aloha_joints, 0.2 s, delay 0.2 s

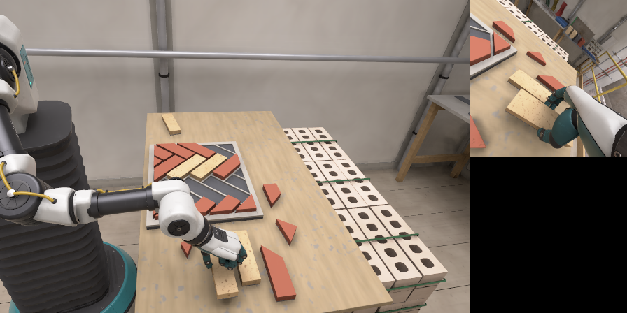R joints 12 58 76 57 -57 -1, 461 -621 958, 0 0 -100, 98 -20 0, 43, tips 15 18 124, 25 76 125, 7 76 125, -10 40 59, -21 40 53. Torso joints 424. Base. Camera 250 -1058 1616, 37 74 -57, 91 -40 8
[0.209, 1.014, 1.328, 0.989, -0.998, -0.012, 0.45, 0.015, 0.018, 0.124, 0.025, 0.076, 0.125, 0.007, 0.076, 0.125, -0.010, 0.040, 0.059, -0.021, 0.040, 0.053, 0.424, 0.000, 0.000, 0.000]

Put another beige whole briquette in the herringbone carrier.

[0.095, 1.068, 1.635, 1.035, -1.105, 0.060, 0.30, 0.018, 0.051, 0.114, 0.023, 0.058, 0.121, 0.006, 0.057, 0.119, -0.010, 0.042, 0.056, -0.021, 0.041, 0.051, 0.424, 0.000, 0.000, 0.000]
